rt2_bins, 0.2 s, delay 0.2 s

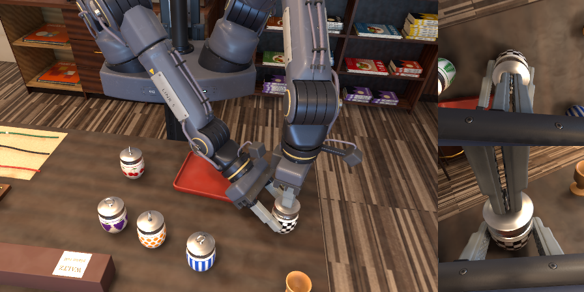R 591 226 815, 49 67 -56, 81 -59 0, 54. L 594 232 869, 0 0 -100, 86 -51 0, 4. Camera 1036 54 1371, -77 6 -63, 6 100 3

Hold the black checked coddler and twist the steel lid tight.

0 128 128 128 128 128 128 153 127 128 123 128 128 54 255
